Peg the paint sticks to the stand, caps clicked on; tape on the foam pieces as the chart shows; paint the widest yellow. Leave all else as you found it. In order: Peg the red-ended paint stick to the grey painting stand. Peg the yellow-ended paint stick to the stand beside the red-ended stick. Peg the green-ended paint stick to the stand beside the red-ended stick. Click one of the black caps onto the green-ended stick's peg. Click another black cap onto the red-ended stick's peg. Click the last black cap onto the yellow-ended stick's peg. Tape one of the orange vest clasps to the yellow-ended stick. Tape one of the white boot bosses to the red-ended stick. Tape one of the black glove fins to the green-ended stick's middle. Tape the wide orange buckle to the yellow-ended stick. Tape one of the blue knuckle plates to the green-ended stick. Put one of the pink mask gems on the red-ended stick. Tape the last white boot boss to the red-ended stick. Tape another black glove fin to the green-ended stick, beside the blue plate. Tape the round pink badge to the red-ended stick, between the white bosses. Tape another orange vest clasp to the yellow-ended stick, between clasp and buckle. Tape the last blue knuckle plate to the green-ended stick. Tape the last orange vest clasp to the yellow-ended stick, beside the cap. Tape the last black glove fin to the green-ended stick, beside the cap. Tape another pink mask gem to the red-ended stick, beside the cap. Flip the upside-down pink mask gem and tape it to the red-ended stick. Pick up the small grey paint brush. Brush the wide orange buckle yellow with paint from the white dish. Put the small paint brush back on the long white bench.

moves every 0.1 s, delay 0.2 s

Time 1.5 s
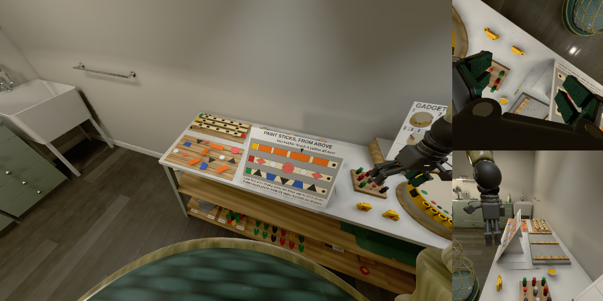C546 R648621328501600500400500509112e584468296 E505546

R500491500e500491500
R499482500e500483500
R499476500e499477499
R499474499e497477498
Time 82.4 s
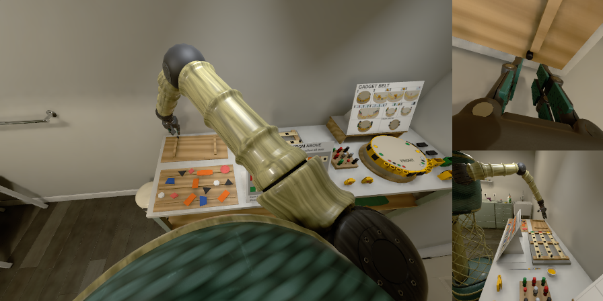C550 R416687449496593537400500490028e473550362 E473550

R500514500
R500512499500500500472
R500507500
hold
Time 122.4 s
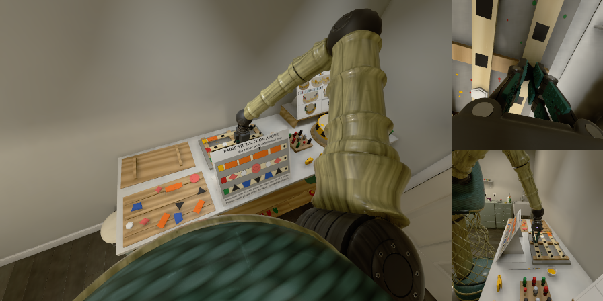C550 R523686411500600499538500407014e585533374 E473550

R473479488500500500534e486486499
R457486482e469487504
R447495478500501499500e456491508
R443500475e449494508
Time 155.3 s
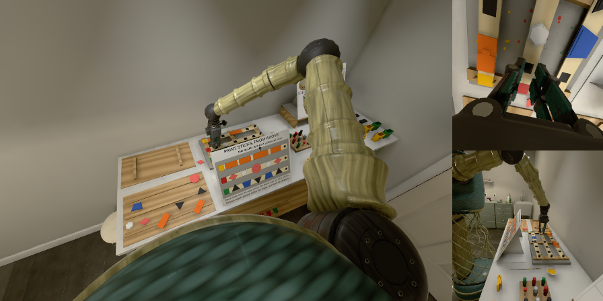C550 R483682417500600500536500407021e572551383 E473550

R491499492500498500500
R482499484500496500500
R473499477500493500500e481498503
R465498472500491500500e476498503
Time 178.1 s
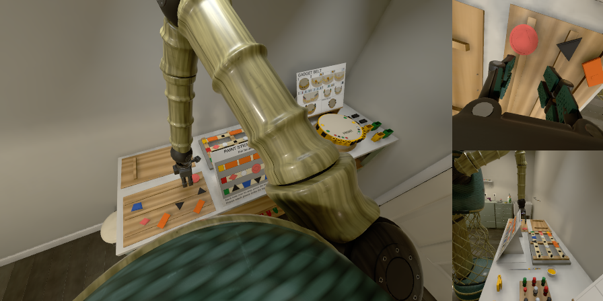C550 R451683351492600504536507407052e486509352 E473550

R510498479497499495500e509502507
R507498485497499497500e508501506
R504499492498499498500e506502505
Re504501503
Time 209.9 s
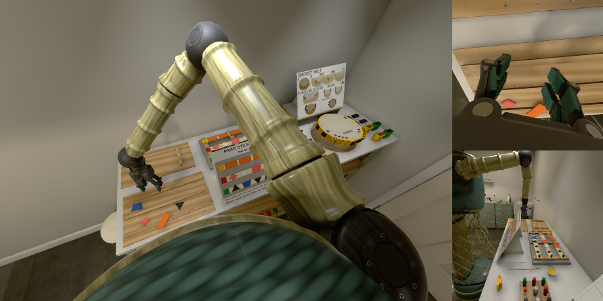C550 R404681339501600500600499507066e482540365 E473550

R473500469500490501500e476508486
R483500480500494501500
R493500491500497501500
hold
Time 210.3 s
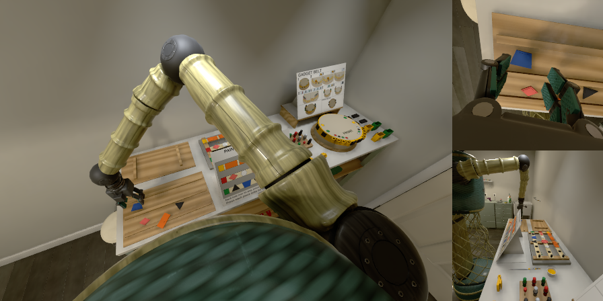C550 R390682323500600500597500525066e471544359 E473550

hold
hold
hold
R500505502500500500497
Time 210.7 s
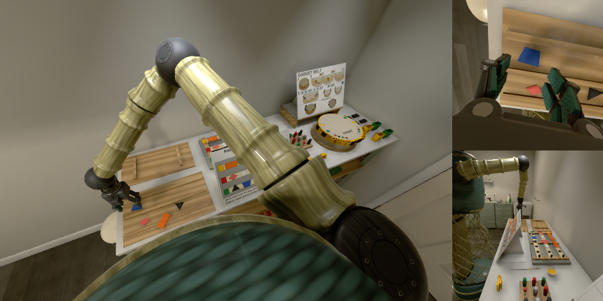C550 R389682322500600500596500527066e471544358 E473550

R499512504
R498521506
R497526507
R498524505e496522502
R499518503500500500500e498517502
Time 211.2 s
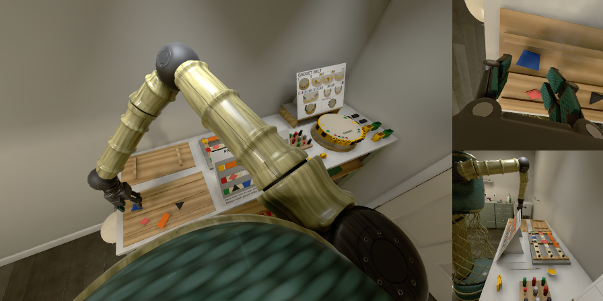C550 R388687323500600500596500527063e469547358 E473550

R501514502
R501511500500500500475
R500506500
hold
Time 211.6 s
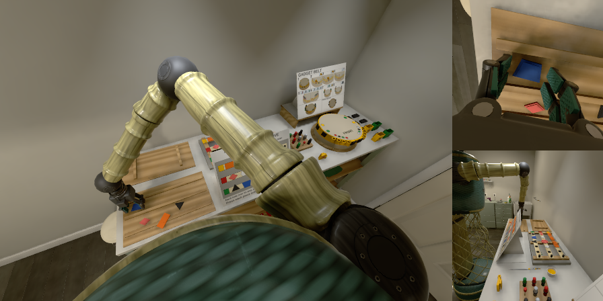C550 R388696325500600499596500527063e467555358 E473550

hold
R500498499
R500492499
R500483500
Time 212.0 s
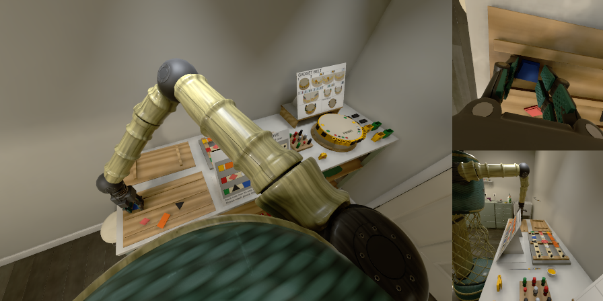C550 R388697325500600499596500527040e467555358 E473550

R503468503
R510458507e520470508
R526466517e531472515
R542482527500499500500e541478521
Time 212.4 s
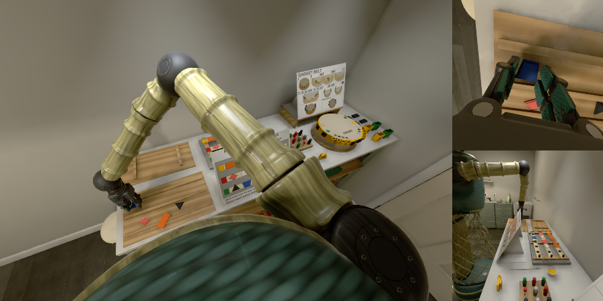C550 R389687326500600500596500527039e472546360 E473550

R550494534e545484523
R552498535e546488522
R553499536500499499500e546489520
R552500534e546491518
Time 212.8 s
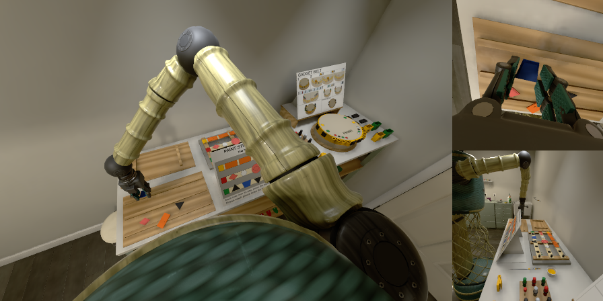C550 R406680337500600500596500528039e490538368 E473550

R551500535500499499500e548492517
R552500535e549493515
R552500535500499500500e550493513
R552500534500499500500e551494511
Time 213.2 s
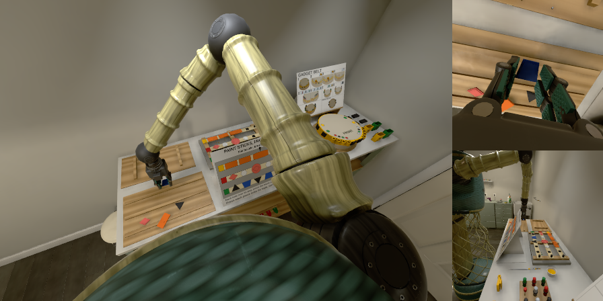C550 R429680353500600500596500529039e511534376 E473550

R552499534500499499500e551496509
R552500534500499499500e552498507
R552500534e553499505
R552500535500499499500e550497502
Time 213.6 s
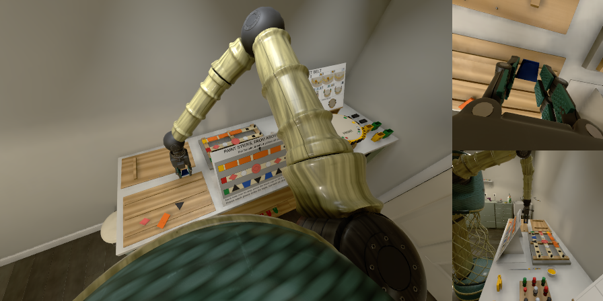C550 R448680366500600500595500530039e528533379 E473550

R552499534e551498500
R552499533500499500500e552501498
R552499533e552501496
R553500532501499499500e550503495
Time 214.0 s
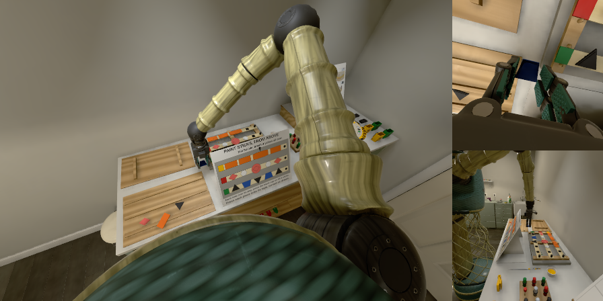C550 R471679380500600499595500532039e551532380 E473550

R553500531501498499500e549504493
R554500531e547505491
R554500530500499499500e548506489
R554500529500499499500e548506487
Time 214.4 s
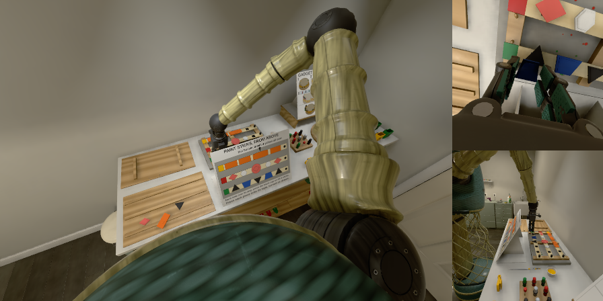C550 R494679394500600500594500534039e574534378 E473550

R555499528500498500500e544508486
R555500527500498500500e542508485
R552501526e539509485
R547503523501499499500e532510487
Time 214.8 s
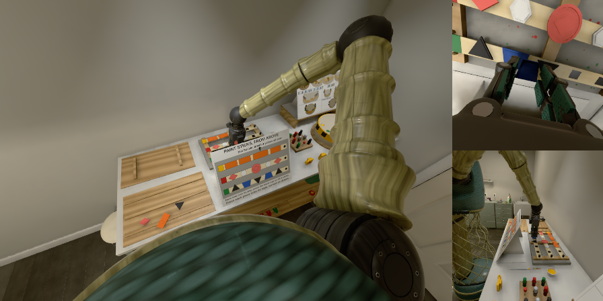C550 R520679409499600499593501536039e599538370 E473550

R532507514e518509493
R516511507500499499500
R504508503
hold
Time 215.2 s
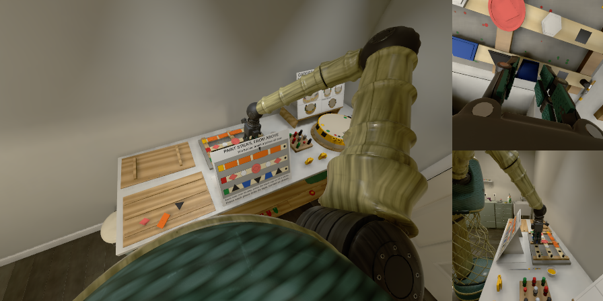C550 R537681417500600499593501538039e609542367 E473550

hold
hold
R500504498
R500510497
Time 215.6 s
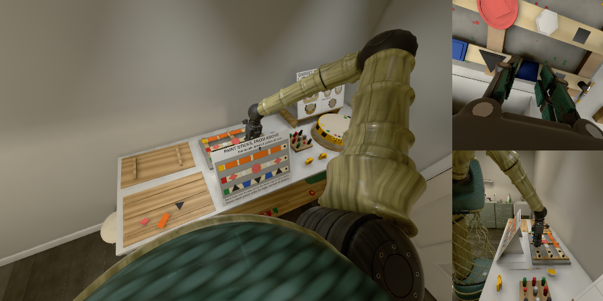C550 R538683418500600499592500538039e608542367 E473550

R500511498
R500508499500500500522
R499504499
hold
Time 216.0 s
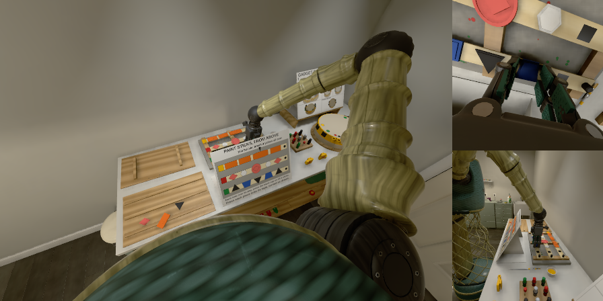C550 R539686417500600499593500538039e607543368 E473550

R499499499
hold
R499497501
R499495502
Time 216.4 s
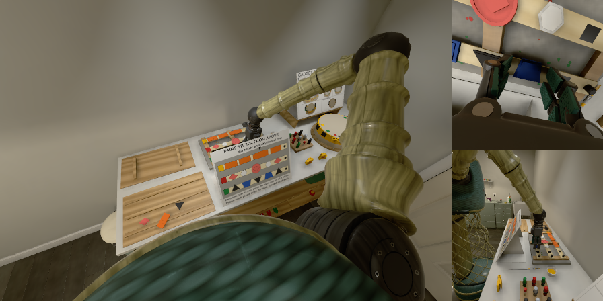C550 R538687417500600499593500538061e607544368 E473550

R498493502
R498494502
R499496501
hold
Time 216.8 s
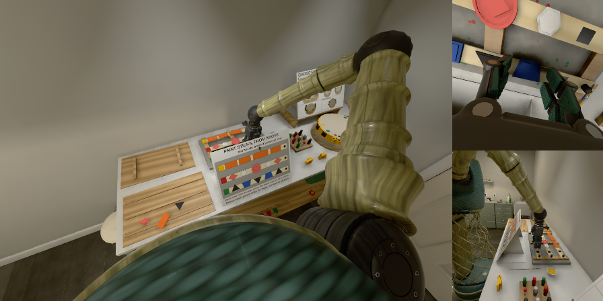C550 R538685418500600499592500538061e607543368 E473550

hold
R500500499500500500460
R499500499501500500460
R499499499501500500460
R499499500500500500476
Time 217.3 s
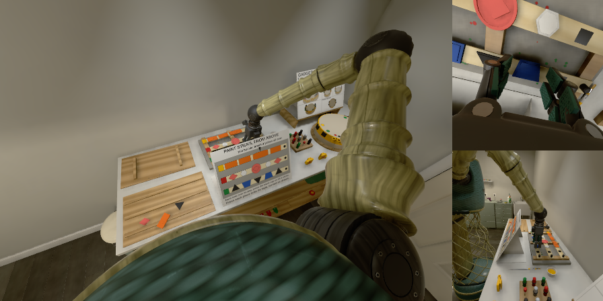C550 R538685418500600499593500538050e607543368 E473550

hold
hold
hold
R500501499
